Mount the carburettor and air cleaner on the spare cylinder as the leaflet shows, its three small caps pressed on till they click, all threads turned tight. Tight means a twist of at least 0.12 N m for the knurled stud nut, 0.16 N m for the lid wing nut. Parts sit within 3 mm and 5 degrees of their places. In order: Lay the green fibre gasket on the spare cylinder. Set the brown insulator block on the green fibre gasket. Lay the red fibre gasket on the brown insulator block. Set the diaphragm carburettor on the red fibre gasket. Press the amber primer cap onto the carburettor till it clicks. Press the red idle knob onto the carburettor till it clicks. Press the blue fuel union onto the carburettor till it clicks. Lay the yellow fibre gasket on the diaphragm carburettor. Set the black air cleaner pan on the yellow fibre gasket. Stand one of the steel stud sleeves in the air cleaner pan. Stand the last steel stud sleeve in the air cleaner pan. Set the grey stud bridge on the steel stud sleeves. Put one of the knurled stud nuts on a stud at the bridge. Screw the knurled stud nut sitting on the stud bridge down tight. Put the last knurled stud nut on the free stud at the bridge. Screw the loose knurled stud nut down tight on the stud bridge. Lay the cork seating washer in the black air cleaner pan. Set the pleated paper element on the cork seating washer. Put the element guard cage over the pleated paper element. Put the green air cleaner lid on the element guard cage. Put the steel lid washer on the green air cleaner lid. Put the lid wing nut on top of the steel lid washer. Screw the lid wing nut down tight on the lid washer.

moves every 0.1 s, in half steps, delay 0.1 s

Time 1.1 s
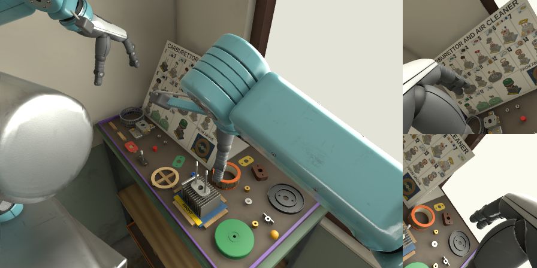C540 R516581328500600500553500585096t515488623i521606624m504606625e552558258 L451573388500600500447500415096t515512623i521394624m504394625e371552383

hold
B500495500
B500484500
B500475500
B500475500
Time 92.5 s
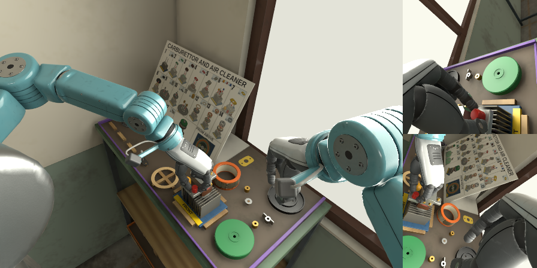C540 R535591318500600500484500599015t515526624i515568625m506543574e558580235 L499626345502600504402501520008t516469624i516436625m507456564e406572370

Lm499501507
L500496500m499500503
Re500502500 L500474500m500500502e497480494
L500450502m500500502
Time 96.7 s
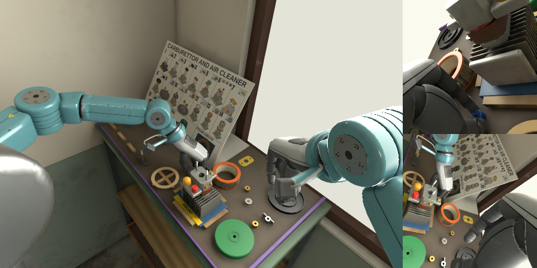C540 R535591318500600500484500599015t515526624i515568625m506543574e559580235 L498651378500600500402500519002t515467624i516442625m506456571e405594374

Lm500500497
hold
Lm500500497
Rt500498501i500502501
Rt500491502i499511502
Rt500478502i499521502 Lm500500497
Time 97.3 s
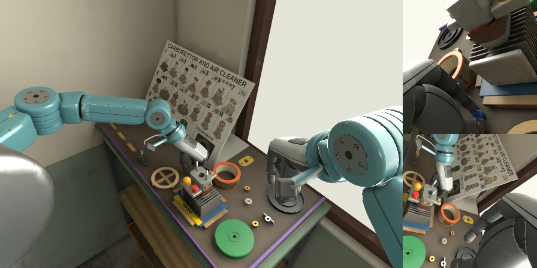C540 R535591318500600500484500599017t515525624i515570626m506543574e559580235 L498651378500600500402500519003t515467624i516442625m507456566e405594374

Rt501471500i500531499
Rt501472497
Rt500481497i501516497 Lm500499499
hold
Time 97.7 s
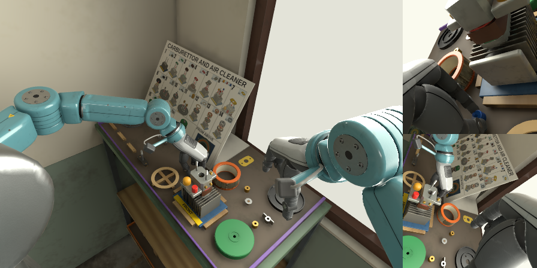C540 R535591318500600500484500599062t516494625i515601625m506543574e559580235 L498651378500600500402500519003t515467624i516442625m507456563e405594374

Ri500504499
hold
hold
hold
Rt500510501i500495501 L500476500500504500500
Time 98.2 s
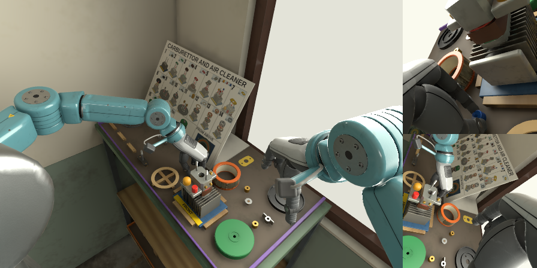C540 R535591318500600500485500599071t515488623i515604624m506543574e559580235 L498651378500600500402500519003t515467624i516442625m507455563e405594374

Rt500516501i500490501 L502448498500510500500
Rt500515499i500488501 L507424491500520500500
Rt500512493i500492499 L511410480500530500500
Rt500512486i500491491 L521408464498538502500
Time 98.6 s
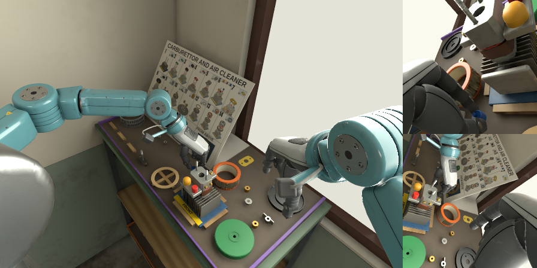C540 R535591318500600500484500599052t515502624i515594626m506543574e559580235 L499641377500600500404500527003t515467624i516442625m507455563e406591374

Rt501511484i500490485 L530418447498540502500e560466470
Rt500504491i501489483 L538438435498536500500e561470466
Rt500503494i500497492 L538458433498530500500
Rt499500500i500500499 L530484449498526500500
